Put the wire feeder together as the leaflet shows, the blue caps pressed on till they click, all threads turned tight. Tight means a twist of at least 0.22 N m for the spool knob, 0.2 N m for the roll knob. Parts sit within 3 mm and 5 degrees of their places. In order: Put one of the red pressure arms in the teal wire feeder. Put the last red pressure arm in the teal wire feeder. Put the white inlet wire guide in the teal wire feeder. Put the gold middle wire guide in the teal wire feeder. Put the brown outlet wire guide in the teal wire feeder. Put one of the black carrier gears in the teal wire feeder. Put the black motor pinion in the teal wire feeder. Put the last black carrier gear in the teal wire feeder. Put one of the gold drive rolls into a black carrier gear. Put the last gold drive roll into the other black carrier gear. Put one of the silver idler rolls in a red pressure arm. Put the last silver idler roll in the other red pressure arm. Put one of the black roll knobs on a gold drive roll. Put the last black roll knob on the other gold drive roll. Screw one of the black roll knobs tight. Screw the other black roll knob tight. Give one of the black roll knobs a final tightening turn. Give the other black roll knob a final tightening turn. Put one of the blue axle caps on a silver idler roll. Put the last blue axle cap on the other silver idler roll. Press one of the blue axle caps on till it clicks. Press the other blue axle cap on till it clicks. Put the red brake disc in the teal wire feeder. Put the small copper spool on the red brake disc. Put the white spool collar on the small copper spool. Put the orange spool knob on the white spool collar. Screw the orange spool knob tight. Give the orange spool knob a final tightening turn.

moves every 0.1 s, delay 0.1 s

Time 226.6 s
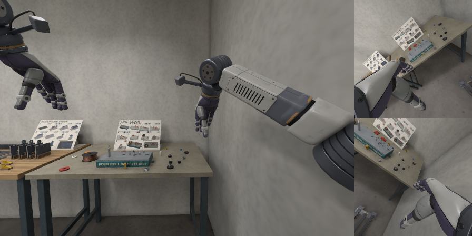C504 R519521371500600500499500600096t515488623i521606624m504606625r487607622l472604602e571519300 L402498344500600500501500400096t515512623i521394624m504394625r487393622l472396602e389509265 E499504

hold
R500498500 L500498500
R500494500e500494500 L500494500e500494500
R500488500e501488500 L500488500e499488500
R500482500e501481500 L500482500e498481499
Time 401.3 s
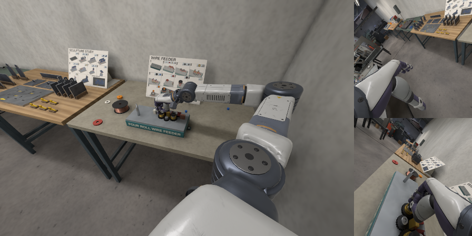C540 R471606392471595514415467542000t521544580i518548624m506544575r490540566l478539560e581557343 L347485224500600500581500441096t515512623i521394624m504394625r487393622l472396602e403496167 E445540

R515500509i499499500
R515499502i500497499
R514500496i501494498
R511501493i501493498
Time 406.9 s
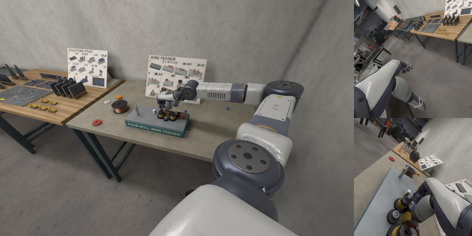C540 R474606396472595515415468543000t521544580i517548624m506544575r490540566l478539560e580556342 L347485224500600500581500441096t515512623i521394624m504394625r487393622l472396602e403495166 E445540

R515500497i500499499
R516501494i501492497
R511501493i502489496
Ri502488496
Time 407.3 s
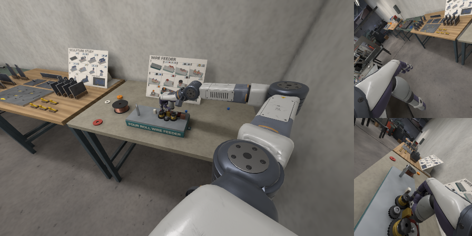C540 R478607395472595515415468543000t521544580i517548624m506544575r490540566l478539560e584555338 L347484224500600500581500441096t515512623i521394624m504394625r487393622l472396602e402495167 E445540

Ri501497499
Ri499504502
Ri499506503
R500500501
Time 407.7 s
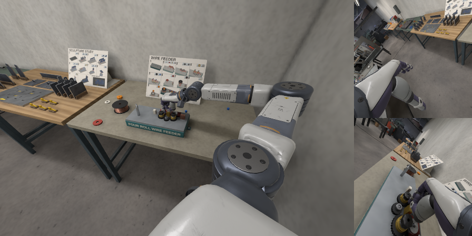C540 R479607395472595515415468543000t521544580i518544623m506544575r490540566l478539560e584555339 L347485224500600500581500441096t515512623i521394624m504394625r487393622l472396602e403496167 E446540

Ri499503501
R500499495i499502501
R500499489
R497500485
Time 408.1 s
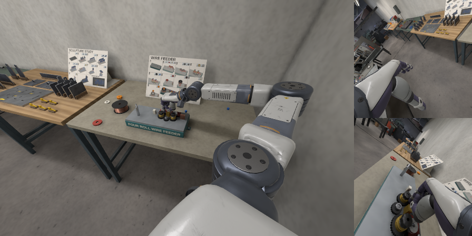C540 R480607394472595515415468543000t521544580i517548625m506544575r490540566l478539560e585555338 L347485224500600500581500441096t515512623i521394624m504394625r487393622l472396602e402496167 E446540

R492499483
R486499486i499503501
R483499493
R483501501
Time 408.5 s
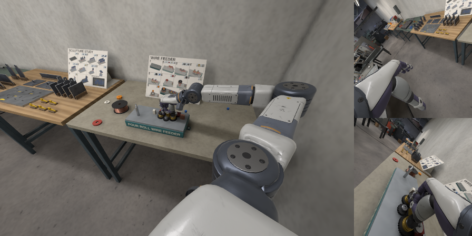C540 R477606389472595515415468543000t521544580i518544623m506544575r490540566l478539560e584555339 L347484224500600500581500441096t515512623i521394624m504394625r487393622l472396602e402496167 E445540

R485501508
R490501513
R495500517i498510504
R500500521
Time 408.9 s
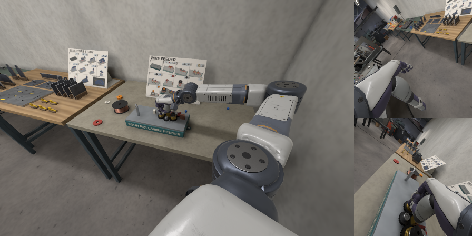C540 R472607390472595514415469543000t521543581i519536619m506544575r490540566l478539560e580556343 L347484224500600500581500441096t515512623i521394624m504394625r487393622l472396602e402496168 E445540

R505500524
R512500525i497518507
R518500524i496521508
R522500522i496523509e511502492
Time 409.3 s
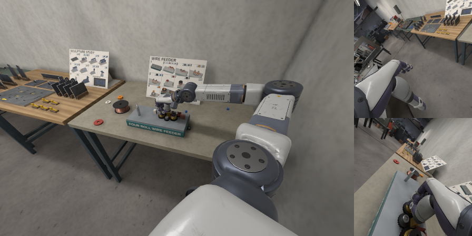C540 R473607392472595513415469542000t521542581i520534618m506544575r490540566l478539560e581556344 L347485224500600501581500441096t515512623i521394624m504394625r487393622l472396602e403496169 E445540

R524500520i496523508
R520500515i496524508
R505502496i495525507
R499500489i497515502
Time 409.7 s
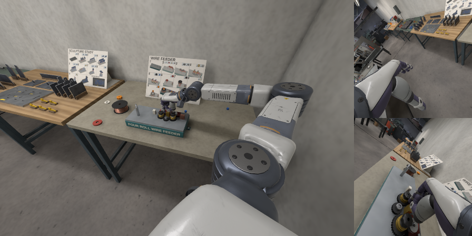C540 R479606394471595515416468543000t521544581i517552626m506544575r490540566l478539560e583556338 L347484224500600500581500441096t515512623i521394624m504394625r487393622l472396602e402496167 E445540

Ri499507501
Ri499503500
R494498494i499502500
Ri499502500
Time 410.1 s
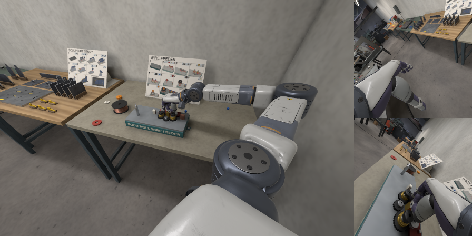C540 R481607393472595515416468544000t521544580i516558627m506544575r490540566l478539560e585555337 L347484224500600500581500441096t515512623i521394624m504394625r487393622l472396602e402495167 E446540

Ri499502500
R495499496i499502500
R498498501
R501494505500498500500i499504501
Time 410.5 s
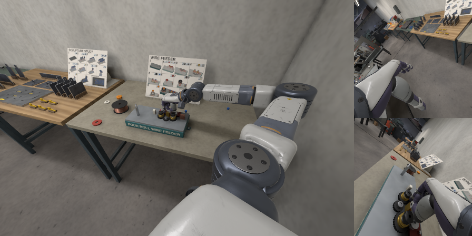C540 R480607393472595515416468543000t521544580i517551625m506544575r490540566l478539560e585555337 L347484224500600500581500441096t515512623i521394624m504394625r487393622l472396602e402495167 E445540

R504485502500497500500
R512480494500494500500i500501500
R526482481500490500500i501496499
R534488473500487500500i501495499
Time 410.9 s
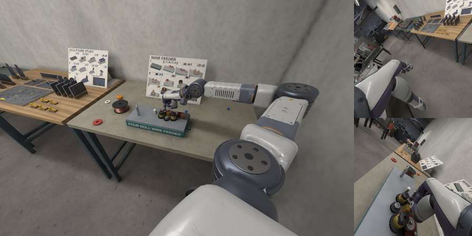C540 R483601392471595513413468538000t521544580i517552626m506544575r490540566l478539560e589555333 L347485224500600500581500441096t515512623i521394624m504394625r487393622l472396602e403495167 E446540

R531497474499489501500e522508473
R521504482499493501500e514509479
R511509490e507507488
R505508496
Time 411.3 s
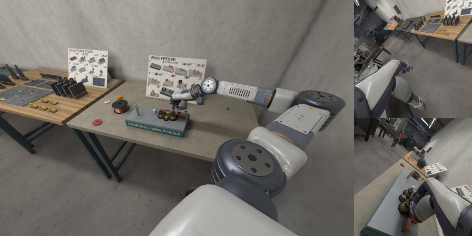C540 R494600383469595509410467527000t521544580i517548625m506544575r490540566l478539560e596558324 L347484224500600500581500441096t515512623i521394624m504394625r487393622l472396602e402495167 E445540

hold
hold
R500500500
hold
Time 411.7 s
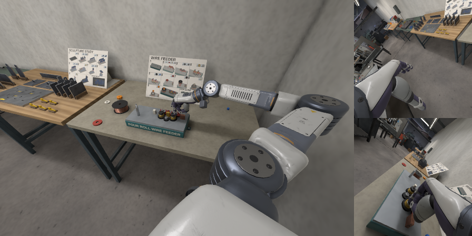C540 R495602383469595509409468527000t521544580i517548625m506544575r490540566l478539560e596559324 L347485224500600500581500441096t515512623i521394624m504394625r487393622l472396602e402496167 E445540

hold
R500507499
R499513499501500499500
R493512501
R486507505
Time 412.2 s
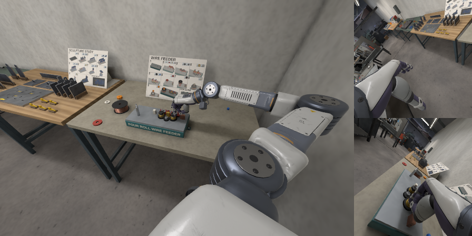C540 R494605383470595510409468527000t521544580i517548625m506544575r490540566l478539560e595558325 L347485224500600500581500441096t515512623i521394624m504394625r487393622l472396602e402496167 E445540

R484502508
R486501510i500499500
R492500514
R496500517i499504501
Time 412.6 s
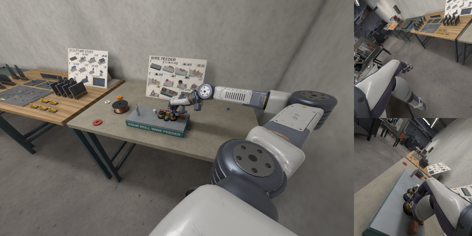C540 R489606385470595509409468527000t521544580i518544623m506544575r490540566l478539560e591558331 L347485224500600500581500441096t515512623i521394624m504394625r487393622l472396602e402496167 E445540

R503500518i499504501
R509500516i499503501
R515500511
R518500505
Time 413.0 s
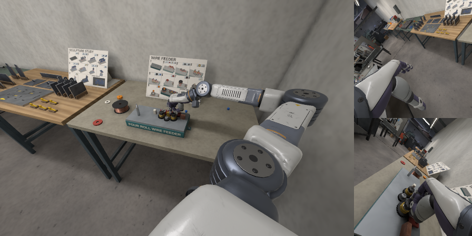C540 R489606390470595510409468527000t521544580i517550625m506544575r490540566l478539560e591558332 L347485224500600500581500441096t515512623i521394624m504394625r487393622l472396602e403496167 E446540

R517500498i500498499
R514500492i500497499
R509500487i500497499
R504500482i501494499
